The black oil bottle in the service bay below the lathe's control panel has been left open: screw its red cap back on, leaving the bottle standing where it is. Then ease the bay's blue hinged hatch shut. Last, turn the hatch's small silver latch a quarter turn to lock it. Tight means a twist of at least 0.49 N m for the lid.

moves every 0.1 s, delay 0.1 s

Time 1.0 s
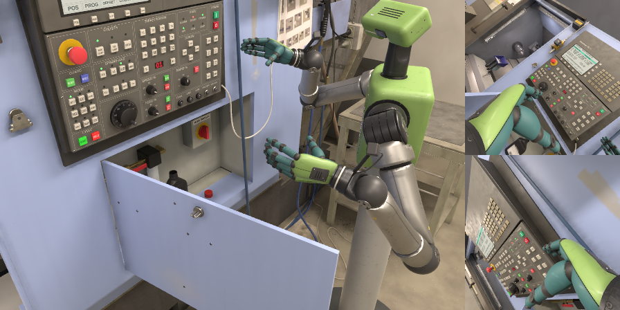C531 R523585564426502432438458566096t515488623i521606624m504606625r487607622l472604602e587658637 L538610454462487592591514539096t515512623i521394624m504394625r487393622l472396602e628689434

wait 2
Li501500500r500511501l500502501
Li502500500m501500500r500542494l502524507
Li502500500m502500500r502563467l506554496
Lr503551448l507561468
Lr502523457l505538455
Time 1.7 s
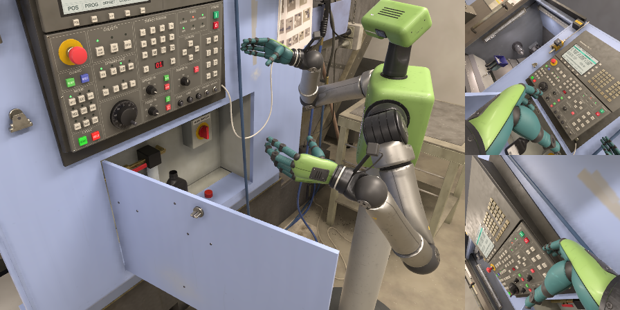C531 R523585564426502432438458566096t515488623i521606624m504606625r487607622l472604602e587658637 L538610454462487592591514539096t515512623i523395624m505394625r488450602l476438605e628689434

Ll501511465
Ll500500486
Li501502501r500499495l500499494
L495503498501500500500t500494501i500509501m500506500
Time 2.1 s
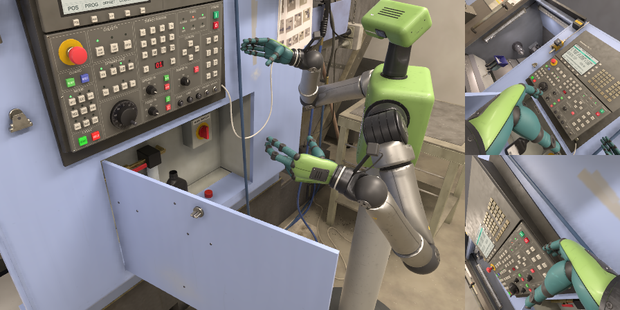C531 R523585564426502432438458566096t515488623i521606624m504606625r487607622l472604602e587658637 L538610454462487592591514539096t515512623i523394624m506394625r490461570l478462563e628689434

L488508495502499499500t500489501i500514501m500512500
L478515496503498498500t500489501i500512500m500512500
L468521500503498498500t500492500i500503500m500511500
L462523513t500494500i500503500m500505500
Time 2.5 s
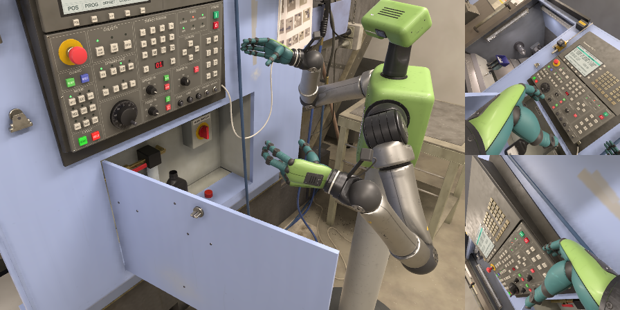C531 R523585564426502432438458566096t515488623i521606624m504606625r487607622l472604602e586658637 L531615452461484591591511541079t515501624i523409625m506406625r490460566l478461560e625691435

L461523531499501500500t500498500i500501500m501500500
L464520545497504502500t500490501i500507500m500503500r500500498l501500498
L468518552496505502500t500498500i500501500m500501500r501500500l501500500
L470520555495505501500t500493500i500502500m500504500r500500499l500500499
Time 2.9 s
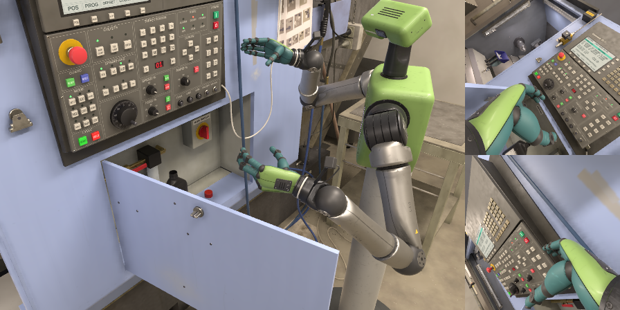C531 R523585564426502433438458566096t515488623i521606624m504606625r487607622l472604602e586658637 L515624467465485592592513537067t515494625i523413626m506410625r490460565l479461559e616693436

L471523554494505500500t500503500i500498500m501500500r500500501l500500501
L471528550493503499500t500503500m500499500
L471533545492501497500m500499500
L472538544490501496500
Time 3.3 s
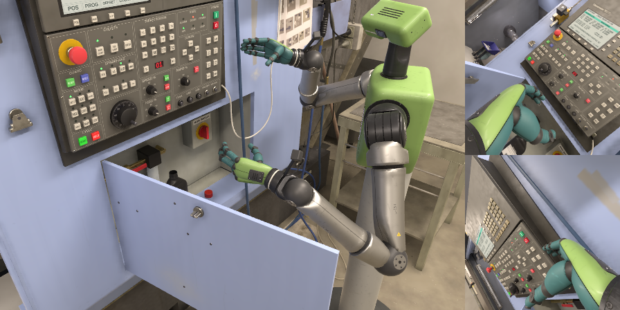C531 R523585564426502433438458566096t515488623i521606624m504606625r487607622l472604602e586658637 L502636489470493595594515531069t515495625i523411626m506411625r490460566l479461560e605695438

L473540540489500496500
L476542539488499496500
L478544540487500496500e482511525
L482544540487500497500e485510526
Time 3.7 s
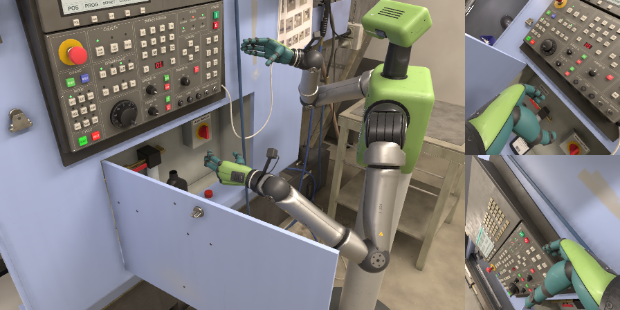C531 R523585564426502433438458566096t515488623i521606624m504606625r487607622l472604602e586658637 L491654507471511595595514528070t515496625i523411626m506411625r490460566l479461560e596698446

L485544540486500498500e487509525
L488546541484501498500e488508526
L491546542483502499500
L495546543482503500500
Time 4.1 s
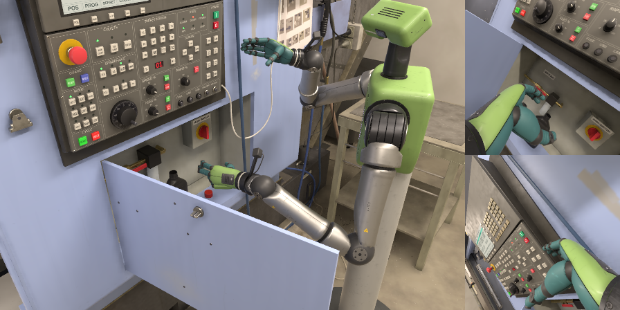C531 R523585564426502433438458566096t515488623i521606624m504606625r487607622l472604602e586658637 L484674524473532591596517523070t515496625i523411626m506411625r490460566l479461560e591701456

L498547544482503501500
L501546545481504503500
L505545545480505504500
L509543544480506505500
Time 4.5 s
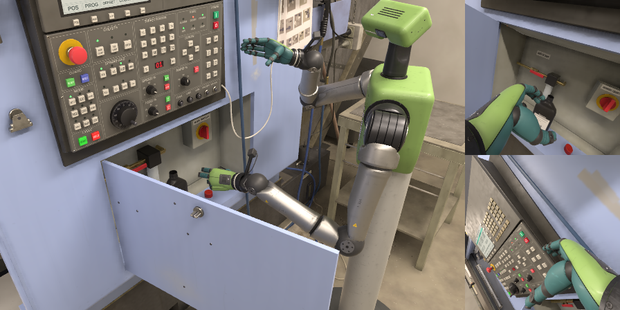C531 R523585564426502433438458566096t515488623i521606624m504606625r487607622l472604602e586658637 L484695543476555580596525511070t515496625i523411626m506411625r490460566l479461560e589704468

L512542545480507507500e496502519
L516540546480508508500e491499510
L520539548479510510500e487498508
L519538548480511510500e484497512
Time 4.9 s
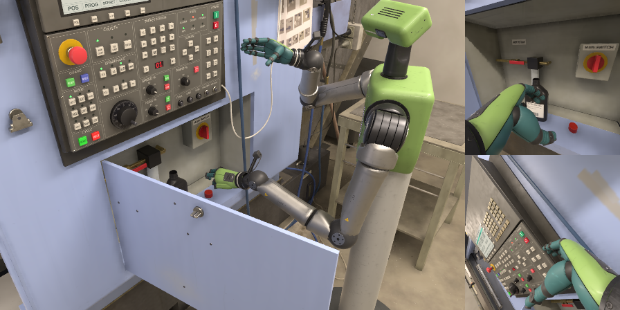C531 R523585564426502433438458566096t515488623i521606624m504606625r487607622l472604602e586658637 L490714563478574563593535491070t515496625i523411626m506411625r490460566l479461560e585704474

L515537548483510508500e485497523
L500539546487507503500e482496535
L482540541492502496500e474490544
L472538536495499491500e469485546
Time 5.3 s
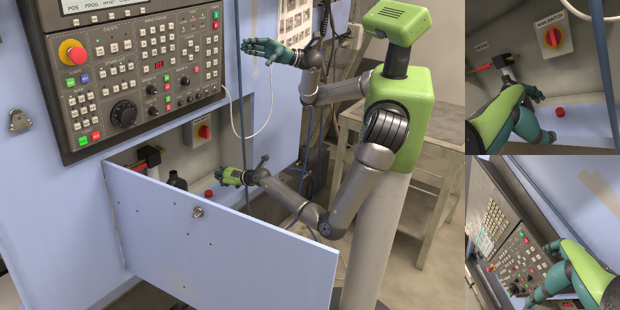C531 R523585564426502433438458566096t515488623i521606624m504606625r487607622l472604602e586658637 L493731582478585547588538471070t515496625i523411626m506411625r490460566l479461560e576701488

L471533529497499491500
L476527523498499492500
L482519516499498494500
L490510509
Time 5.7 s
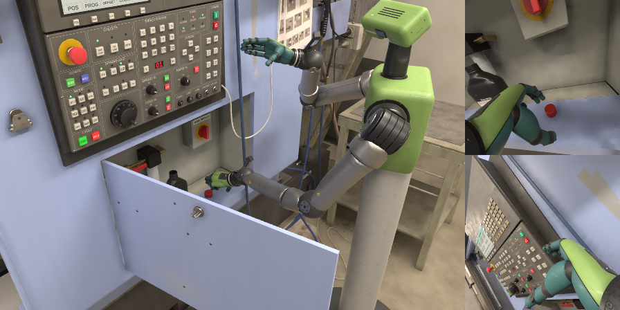C531 R523585564426502433438458566096t515488623i521606624m504606625r487607622l472604602e586658637 L483744593488589543592527470070t515496625i523411626m506411625r490460566l479461560e567695501

L496504503500499499500
hold
hold
hold
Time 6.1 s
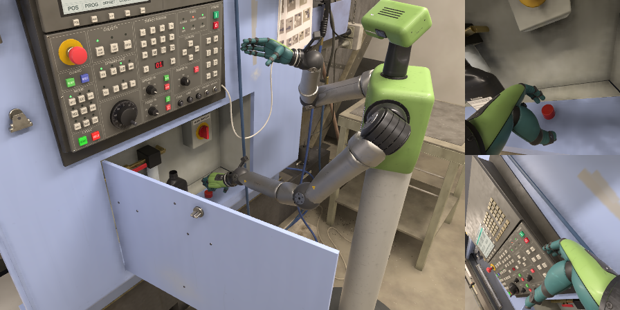C531 R523585564426502432438458566096t515488623i521606624m504606625r487607622l472604602e586658637 L481747596489590543593524472070t515496625i523411626m506411625r490460566l479461560e564692506

L495505504499497495500t500504500i500495500m500496500e492492509
L491510508498494491500t500510500i500490500m500490500e484482520
L490512510497493491500t500511500i500489500m500489500e481478524
L492515507497494493500e483477524
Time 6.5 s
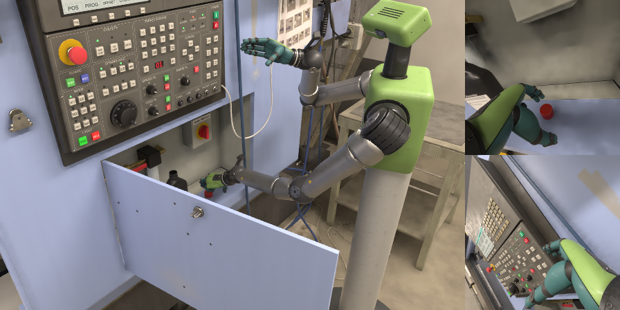C531 R523585564426502433438458566096t515488623i521606624m504606625r487607622l472604602e587658637 L478751599496592540596514478088t515505625i524401626m506402626r490460566l479461560e559686513

L495514503498496496500e489482518
L498512501e494488512
L500510500e496492509
L500510500
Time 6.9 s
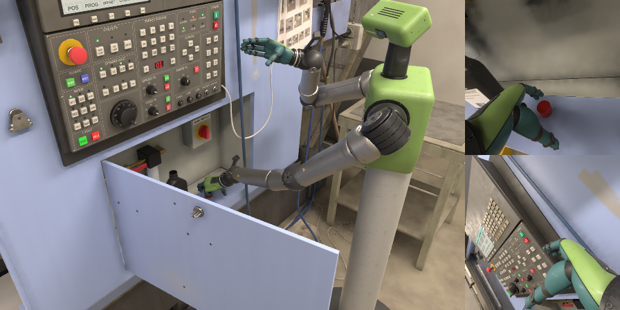C531 R523585564426502432438458566096t515488623i521606624m504606625r487607622l472604602e586658637 L477756599498592538598510481093t515507624i524399626m506399625r490460566l479461560e555680519

L499505500
L500502500
hold
hold
L500501500500500499500t500498500i500502500m500503500
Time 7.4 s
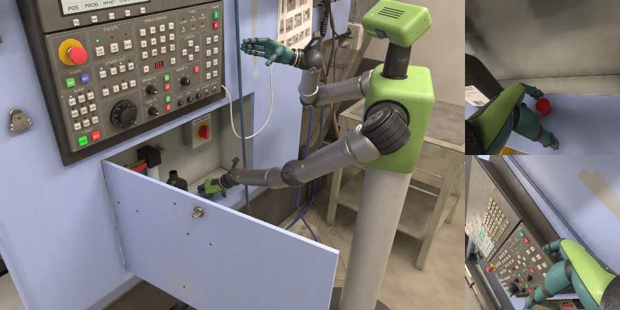C531 R523585564426502432438458566096t515488623i521606624m504606625r487607622l472604602e587658637 L477758599498592538598510481093t515507624i524399626m506399625r490460566l479461560e555679521

L501501500t500493500i500507500m500508500
L500501501500500499500t500489500i500511500m500512500
Lt500490500i500510500m500512500e496495501
Lt500490500i500510500m500512500
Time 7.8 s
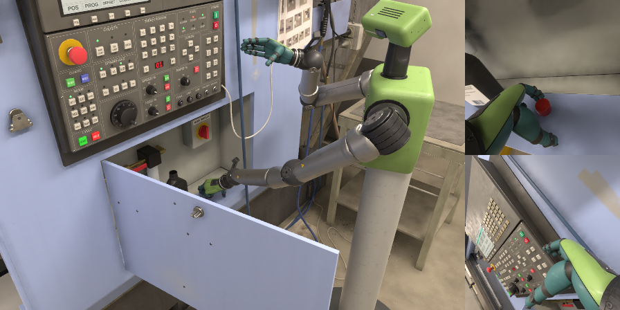C531 R523585564426502432438458566096t515488623i521606624m504606625r487607622l472604602e587658637 L477758600499592538598509481075t515498625i523408626m506409625r490460566l479461560e554677522

Lt500490500i500510500m500512500
Lt500490500i500510500m500512500
Lt500491500i500510500m500512500
L500501499t500491500i500512500m500512500e497498498
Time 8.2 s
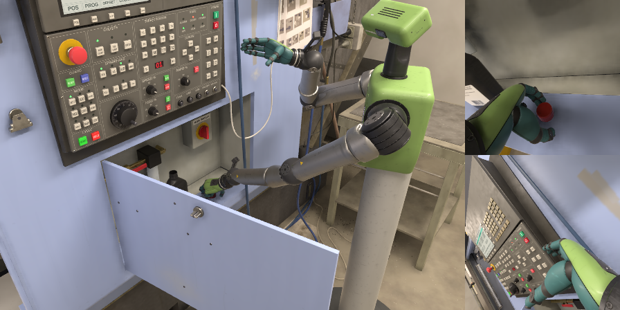C531 R523585564426502432438458566096t515488623i521606624m504606625r487607622l472604602e587658637 L477758600499592538598509481049t515487625i523421626m506424625r490460566l479461560e554677522

Lt500490500i500513500m500505500e496498498
Lt500490500i500507500m500506500
L501500501t500494499i500505499m500503499
L501500501500500501500t502480494i498512496m499510496r500500497l500500498
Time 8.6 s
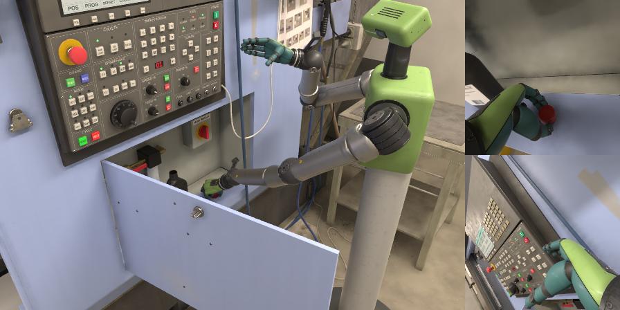C531 R523585564426502432438458566096t515488623i521606624m504606625r487607622l472604602e587658637 L477758599499592538598509481034t515480625i524430627m506432626r490460566l479461560e553677521

Lt504466488i498519494m499516493l501500497
L500500500500500501500t503471491i498515495m500512495r500500497e497499497
L500500500t503474493m500510496r500500497l501499497e496498497
L500500500500500501500r500500497e498499497
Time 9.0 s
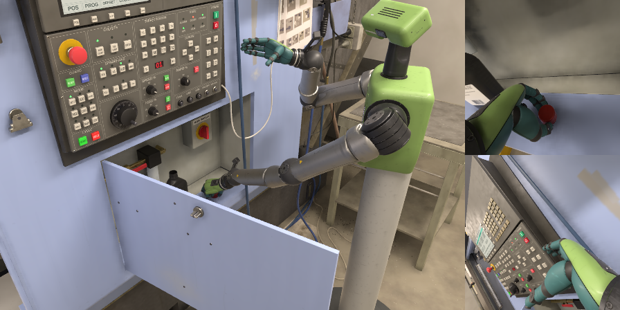C531 R523585564426502432438458566096t515488623i521606624m504606625r487607622l472604602e587658637 L477758600497592538598511481031t515478624i524431626m506434625r490460563l479461557e552677520

Lt503474492r500500497l500500498
L500501499500500501500r500500497l500500498
L500501499
L500501500501500501500r500499497l500499498
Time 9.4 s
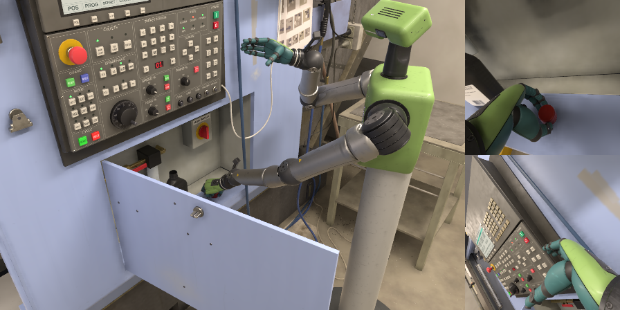C531 R523585564426502432438458566096t515488623i521606624m504606625r487607622l472604602e587658637 L477758600496592538597512481031t515478624i524430625m506434625r490460559l479460554e552677520

Le497499497
L501500500500500501500e496498496
Lr499499499l500499498
hold
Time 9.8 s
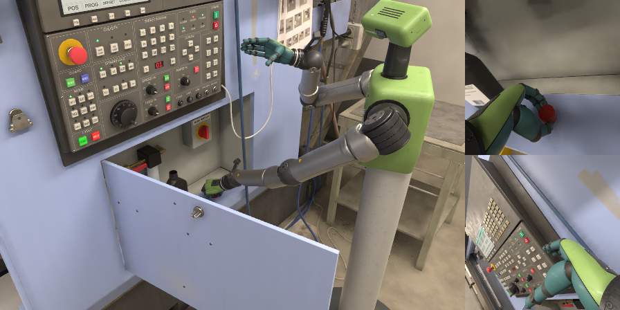C531 R523585564426502432438458566096t515488623i521606624m504606625r487607622l472604602e587658637 L477758600495592539597513481031t515478624i524430625m506434625r490459557l479459552e551677519

Lr500499499
Lr500498499
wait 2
L500493499500500501500
L501485497500499502500e489503474
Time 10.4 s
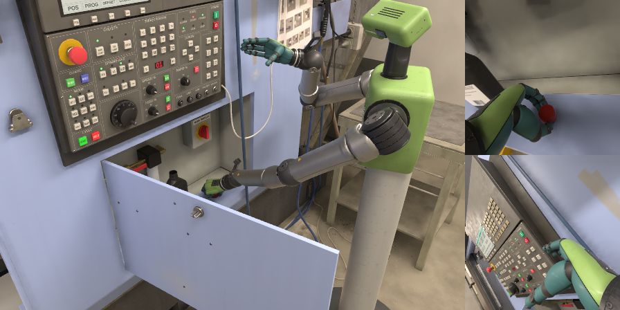C531 R523585564426502432438458566096t515488623i521606624m504606625r487607622l472604602e587658637 L477758600495592539597513481031t515478624i524430625m506434625r490457556l478458551e551677517

L502478491500496504500
L504475487500493506500t502473491i498517495m500511495
L505475482500490508500
L504478479500488510500t503469490i497518495m500513495
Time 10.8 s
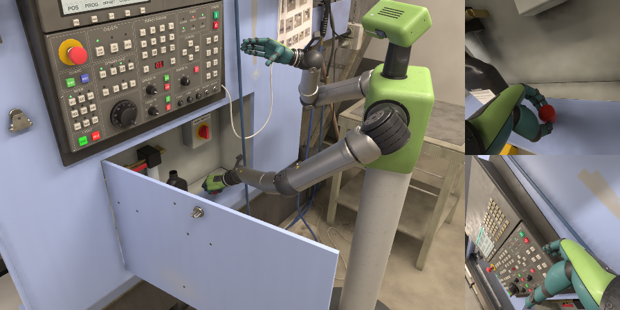C531 R523585564426502432438458566096t515488623i521606624m504606625r487607622l472604602e587658637 L478748595485591538597521489031t515478624i524431625m506434625r490457556l478458551e548681502

L505481477501486512500t504465488i497520494m499515494
L504481477501486512500t504464486i497521493m499516493e507510481
L501477474500486510500
L497472472500485508500
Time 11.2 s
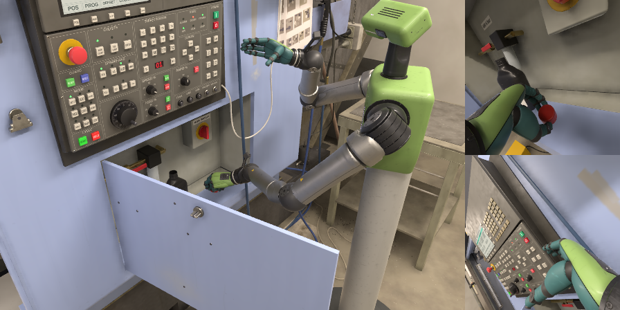C531 R523585564426502432438458566096t515488623i521606624m504606625r487607622l472604602e587658637 L479739585463587534593537508030t515478624i524431625m505435625r490457556l478458551e551686492

L491467471500485504500
L485462472500486500500
L482461473501488498500t503466487m500515493
L481461472501488497500
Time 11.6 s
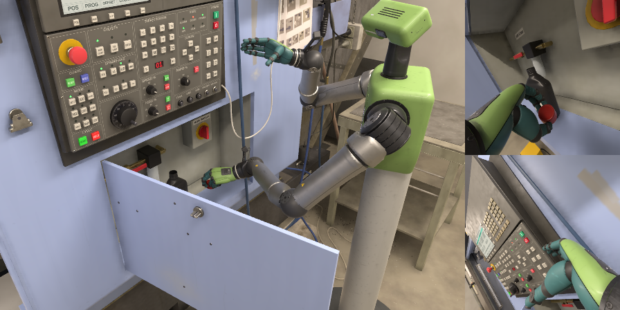C531 R523585564426502432438458566096t515488623i521606624m504606625r487607622l472604602e587658637 L474724572453585525587540527030t515478624i524431625m505435625r490457556l478458551e549685486

L481461472501488497500t503470490i498519494m500513495
L479461473501488496500t503469489
L474466476502490493500t503467489i497520494m500514494
L466471478504492491500t503470491i497518495m500512495
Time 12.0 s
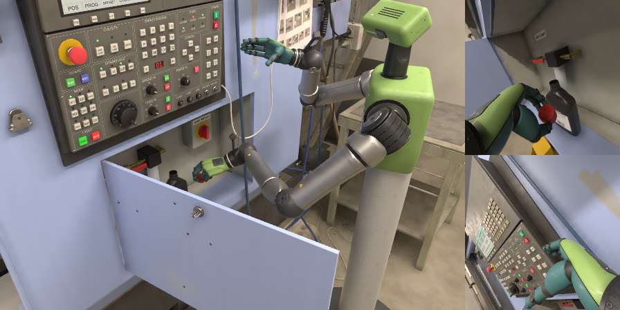C531 R523585564426502432438458566096t515488623i521606624m504606625r487607622l472604602e587658637 L466707560454587519583534543030t515478624i525431625m506435625r490457556l478458551e544680484

L464483485505495490500t502478494i497514496m500509496
L465490492505498490500m500509497
L472495496504499492500t503476494i498515496
L479497496504499494500t503471491i498517495m500511495
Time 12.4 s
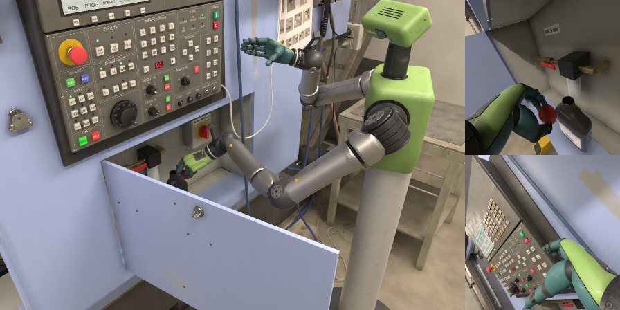C531 R523585564426502432438458566096t515488623i521606624m504606625r487607622l472604602e586658637 L453701555465591522584520550031t515478624i523430625m506435625r490457556l478458551e540675486

L489499498t504466488i498520494m500514494
hold
Lt503475493i498516496m500510496
hold
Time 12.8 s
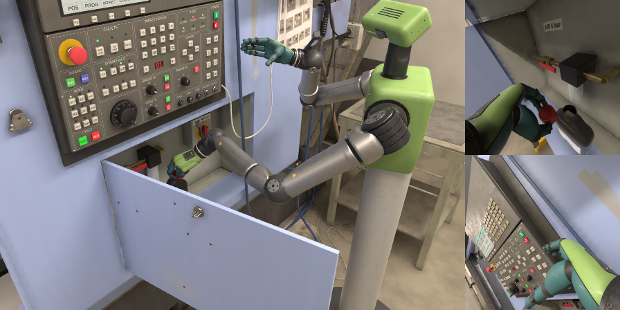C531 R523585564426502432438458566096t515488623i521606624m504606625r487607622l472604602e586658637 L447700554470592525585514551030t515478624i524431625m506435625r490457556l478458551e538672488

hold
Li498515495m500509496
hold
Lt503476493
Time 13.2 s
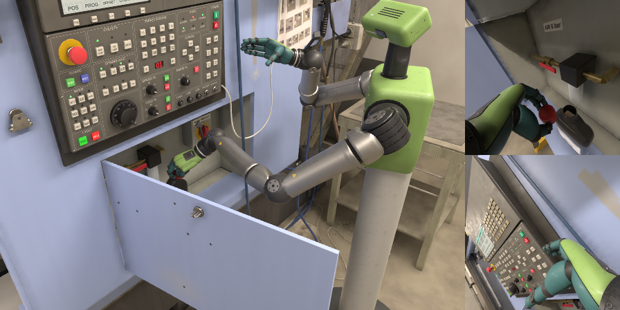C531 R523585564426502432438458566096t515488623i521606624m504606625r487607622l472604602e587658637 L447700554470592525585514551031t515479624i524431625m507435625r490457556l478458551e538672488

L500500502
L498501508498500502500t503474493e497495506
L495501515496500504500
L493501520494500505500
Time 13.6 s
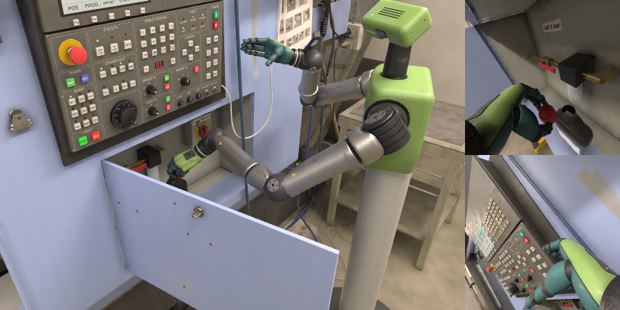C531 R523585564426502432438458566096t515488623i521606624m504606625r487607622l472604602e587658637 L446700556468592523584517551031t515479624i524431625m507435625r490457556l478458551e537670492

L492501522494500505500
L493502521494500505500
L494502517495500505500
L497503510
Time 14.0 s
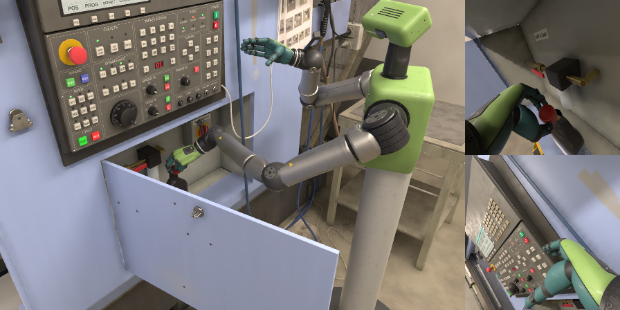C531 R523585564426502433438458566096t515488623i521606624m504606625r487607622l472604602e586658637 L443701565461591515583527549031t515479624i524431625m507435625r490457556l478458551e536666503

L499505503
L499506499
L498505499
L497503499
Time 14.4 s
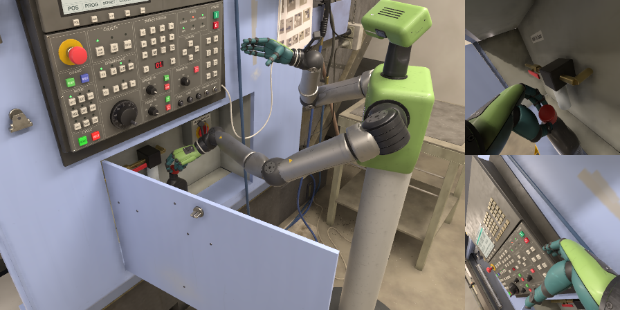C531 R523585564426502432438458566096t515488623i521606624m504606625r487607622l472604602e586658637 L442703566460590514582529548031t515479624i524431625m507435625r490457556l478458551e537666504

L496501498
L494500498501500499500
L494500498501500496500
L495501498502500493500
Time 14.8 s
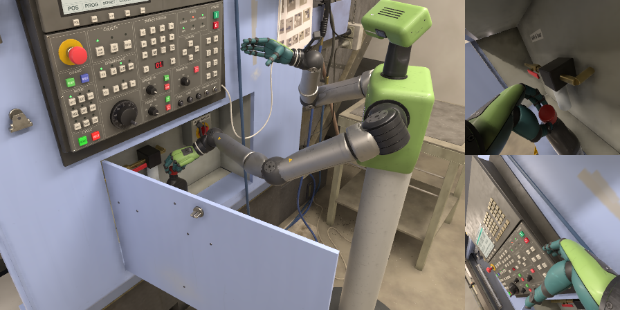C531 R523585564426502432438458566096t515488623i521606624m504606625r487607622l472604602e587658637 L440703566461591515583528549031t515479624i524431625m507435625r490457556l478458551e536665505

L497501498503500491500
L499502499503500491500
L500504500503500493500
L501504501
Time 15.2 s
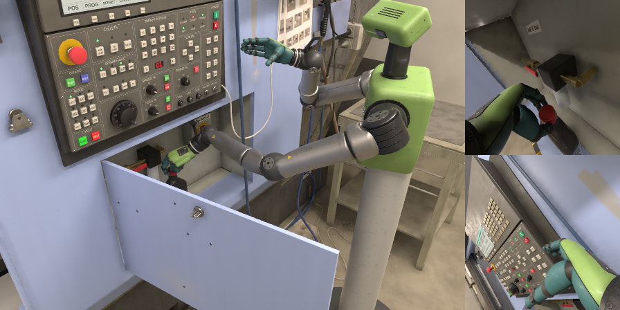C531 R523585564426502432438458566096t515488623i521606624m504606625r487607622l472604602e587658637 L440704565473594519586515550031t515479624i524431625m507435625r490457556l478458551e535662507

L502502501
hold
hold
hold
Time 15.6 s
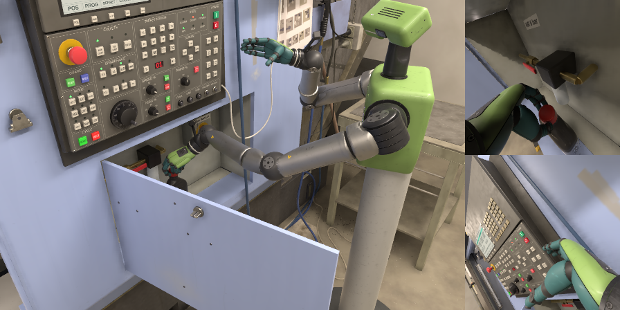C531 R523585564426502432438458566096t515488623i521606624m504606625r487607622l472604602e587658637 L441705566474595520586513550031t515479624i524431625m507435625r490457556l478458551e535663507

L501503500
L501506500
L500508500
L500508501500502499500
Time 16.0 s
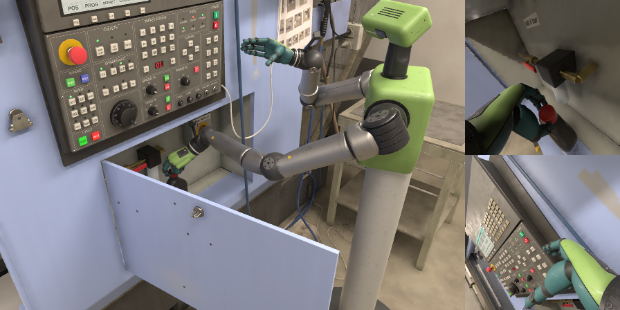C531 R523585564426502432438458566096t515488623i521606624m504606625r487607622l472604602e587658637 L441707566474595520586513550031t515478624i524431625m507435625r490457556l478458551e536663507

L500507500500511499500t504472491i497517495m499510496
L499506499500522500500t504469490i497520494m499513495
L498507498499531500500t503466488i497522493m499514494
L498506500499536500500t501465487i497523493m499515494e494500468
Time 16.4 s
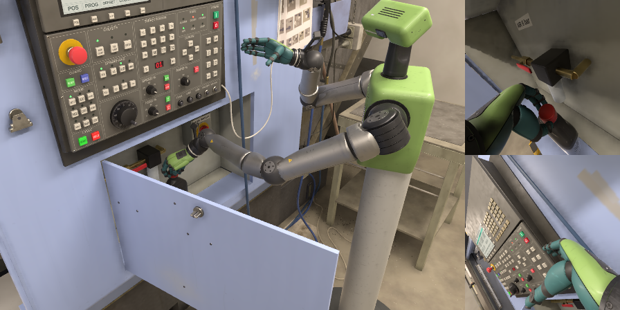C531 R523585564426502432438458566096t515488623i521606624m504606625r487607622l472604602e587658637 L440707566479595525595513530030t518477624i524430625m506434624r490457556l478458551e535665498

L498506500500534499500
L498506499500529500500m500515494
L500506500500517500500
hold
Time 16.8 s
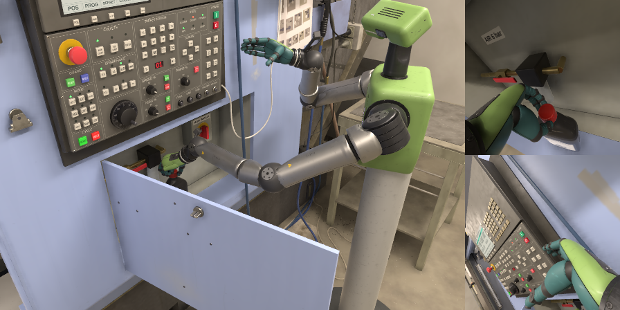C531 R523585564426502432438458566096t515488623i521606624m504606625r487607622l472604602e587658637 L439707566492595531598513486030t518477624i523429625m506434625r490457556l478458551e532663491

hold
L501505500500501500500t499466487i497524492
hold
hold
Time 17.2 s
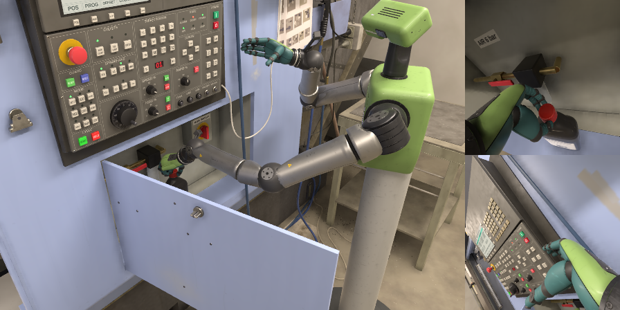C531 R523585564426502432438458566096t515488623i521606624m504606625r487607622l472604602e587658637 L439707566492595532598513483030t518476624i523429625m506434625r490457556l478458551e532663491

R500506503497500497500
R501513506495499493500
R500522510492499488500
R498531512489499483500e510512502
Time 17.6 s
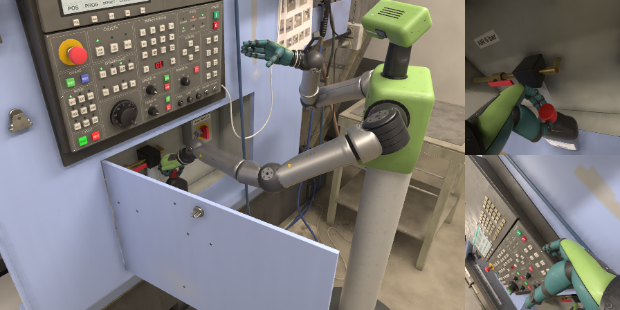C531 R523589565427504432435466568096t515488623i521606624m504606625r487607622l472604602e589661637 L439707566493595532598513483030t517476624i522429625m506434625r490457556l478458551e532663491

R496543512489500479500e512515502 Lt499467487m500516493
R495554511490502476500e514518500
R496560506492502475500e513519497
R499564499495502476500e513519496
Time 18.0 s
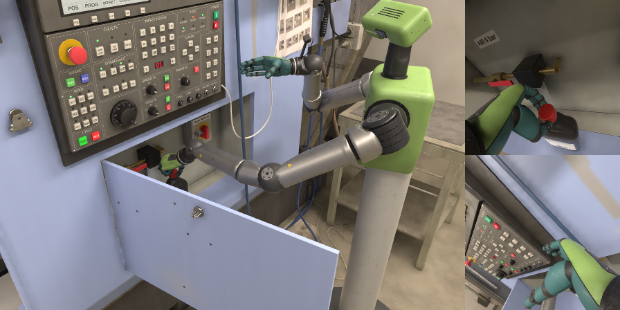C531 R522610570429516431430499571096t515488623i521606624m504606625r487607622l472604602e595669637 L439707566493595532598513483030t515476623i522429625m506434625r490457556l478458551e532663491

R503562491499501480500e511518493
R504561484501500482500e510518490
R500561480503500485500e508518488
R494561480505501488500e507516487
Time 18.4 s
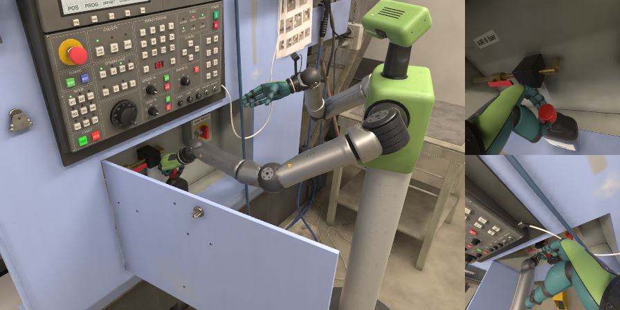C531 R523637566436534431434521572096t515488623i521606624m504606625r487607622l472604602e599677633 L439707566493595532598513483030t514476623i522429625m507434625r490457556l478458551e532663491

R487561482506502490500e507515487
R483560486507502493500e507514487
R481561489508502495500e508513489
R480561490509502497500e507512489
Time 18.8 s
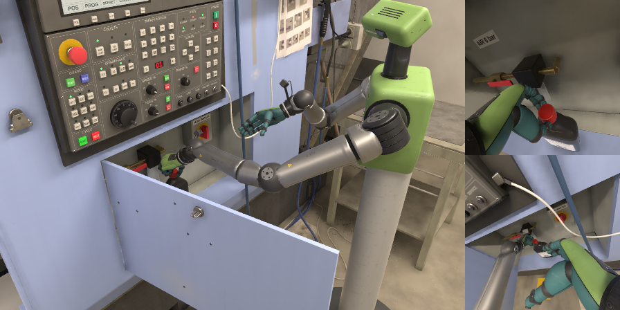C531 R517664559439548437438522576096t515488623i521606624m504606625r487607622l472604602e603683628 L439707566493595532598513483030t514476623i522429625m507434625r490457556l478458551e532663491

R478560493510502500500e507511490
R476561496511501503500e507510491
R475559500512499506500e507508493
R473559502513498508500e505507492
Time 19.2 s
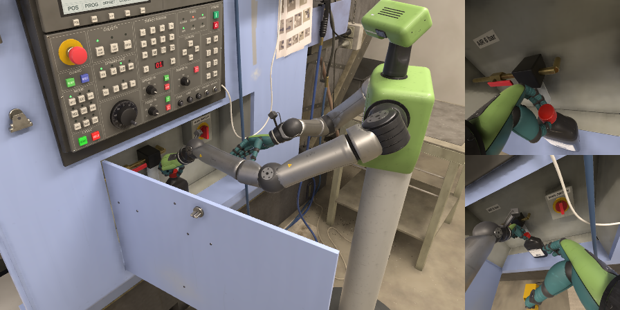C531 R507690556438557446440509579096t515488623i521606624m504606625r487607622l472604602e605687624 L439707566493595532598513483030t514476623i522430625m507434625r490457556l478458551e532663491

R467556502512496508500e498505488
R462552499510495507500e490503481
R455543497506497505500e480498474
R450534496e472493467 Lt503467489
